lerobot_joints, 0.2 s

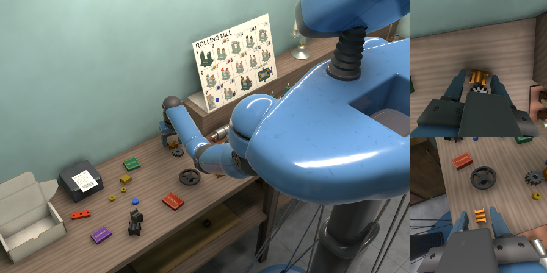R joints -11 -2 115 39 -93 -60, 429 -1 70, 12 67 -73, 99 -17 0, 50. L joints -14 40 57 1 -86 -5, 678 64 30, 16 -5 -99, -33 -94 0, 58. Torso joints 696. Base. Camera -410 781 1224, 57 -47 -67, -63 -78 1
{"right_j1.pos": -11.5, "right_j2.pos": -2.4, "right_j3.pos": 115.1, "right_j4.pos": 39.3, "right_j5.pos": -93.2, "right_j6.pos": -59.7, "right_grip.pos": 53, "left_j1.pos": -14.0, "left_j2.pos": 39.6, "left_j3.pos": 56.5, "left_j4.pos": 0.8, "left_j5.pos": -86.5, "left_j6.pos": -5.2, "left_grip.pos": 61, "t1.pos": 695.5, "forward.pos": 0.0, "left.pos": 0.0, "turn_left.pos": 0.0}

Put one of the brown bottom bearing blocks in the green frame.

{"right_j1.pos": -11.5, "right_j2.pos": -2.4, "right_j3.pos": 115.1, "right_j4.pos": 39.3, "right_j5.pos": -93.2, "right_j6.pos": -59.7, "right_grip.pos": 53, "left_j1.pos": -14.1, "left_j2.pos": 39.5, "left_j3.pos": 54.5, "left_j4.pos": 0.6, "left_j5.pos": -84.2, "left_j6.pos": -5.1, "left_grip.pos": 61, "t1.pos": 695.6, "forward.pos": 0.0, "left.pos": 0.0, "turn_left.pos": 0.0}
